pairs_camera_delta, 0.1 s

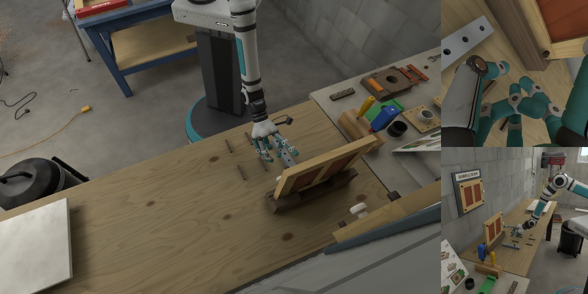R 202 37 900, 33 93 18, -91 36 -22, 22, tips 0 -25 147, 111 -36 130, 9 12 149, -9 15 150, 20 7 93. Base. Camera 906, -7 -50 -86

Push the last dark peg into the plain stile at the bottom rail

position x=+10 y=-21 z=+21 rotation rx=+12.2 ry=-2.1 rz=+1.4 grip=+1 thumb thumb_x=+0 thumb_y=-1 thumb_z=+0 index index_x=+1 index_y=+0 index_z=-1 middle middle_x=+0 middle_y=+0 middle_z=+0 ring ring_x=+0 ring_y=+0 ring_z=+0 little little_x=+0 little_y=+0 little_z=+0 | base forward=+0 left=+0 turn_left=+0.0
